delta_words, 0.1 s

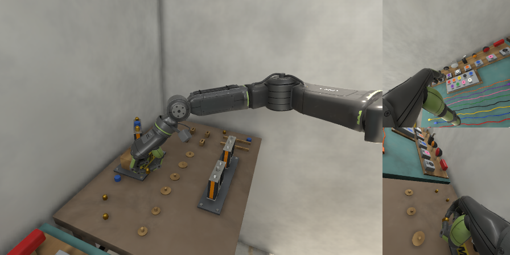R -120 471 503, -1 100 0, -92 -1 -39, 2, tips 18 34 106, 18 57 109, 6 44 65, -10 41 58, -21 40 52. L -136 165 -165, 0 100 0, 99 0 -14, 96, tips 15 12 123, 21 -106 124, 4 -106 125, -13 -107 122, -28 -104 102. Base. Camera 547, 2 52 85, 100 -3 0

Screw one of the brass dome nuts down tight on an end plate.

R right 39 up 29 away 14 tipaway 0 close 2t500507496i503490494m500500498r499501499l500500500 L right 0 tipaway 0 B500500500
